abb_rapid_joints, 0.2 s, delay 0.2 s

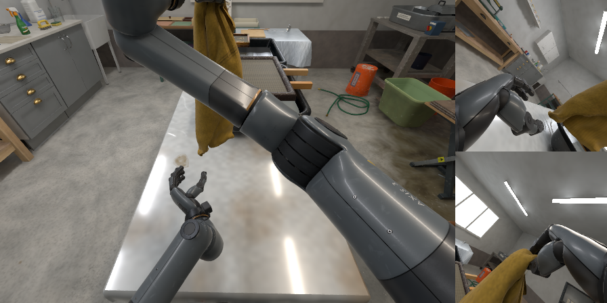R joints 89 3 -42 59 -34 -101 65, 681 17 1382, 68 -53 -51, 40 -32 86, 0, tips 15 35 123, 24 50 125, 6 52 127, -13 48 121. L joints -4 10 -33 115 106 61 -18, 571 113 934, 98 -21 0, -21 -98 1, 57, tips 17 -10 124, 27 -83 124, 6 -83 125, -16 -84 121. Torso joints 661. Base. Head 0 42. Camera 134 0 1422, 74 0 -67, 0 -100 0
T_ROB_R: MoveAbsJ [89.0,2.6,-42.4,58.6,-34.0,-100.6,65.2], vmax, fine, tool0;
T_ROB_R: g_MoveTo 0.0;
T_ROB_R: Set_thumb [14.5,35.2,123.4];
T_ROB_R: Set_index [23.8,50.4,124.9];
T_ROB_R: Set_middle [5.6,52.0,126.6];
T_ROB_R: Set_ring [-12.6,47.6,121.3];
T_ROB_L: MoveAbsJ [-4.1,10.1,-33.2,114.6,106.1,60.7,-17.5], vmax, fine, tool0;
T_ROB_L: g_MoveTo 56.6;
T_ROB_L: Set_thumb [16.8,-10.1,123.6];
T_ROB_L: Set_index [26.9,-83.0,124.4];
T_ROB_L: Set_middle [5.6,-83.3,124.9];
T_ROB_L: Set_ring [-15.9,-83.9,121.1];
Set_torso [660.7];
Set_base [0.0,0.0,0.0];
Set_head [0.1,42.0];

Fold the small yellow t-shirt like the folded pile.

T_ROB_R: Set_thumb [22.1,74.1,102.9];
T_ROB_R: Set_index [21.7,25.9,111.7];
T_ROB_R: Set_middle [5.6,36.1,117.5];
T_ROB_R: Set_ring [-12.1,47.6,121.3];
T_ROB_L: Set_thumb [16.9,-10.0,123.6];
T_ROB_L: Set_index [27.4,-83.1,124.5];
T_ROB_L: Set_middle [5.6,-83.5,124.9];
T_ROB_L: Set_ring [-16.4,-84.3,121.1];
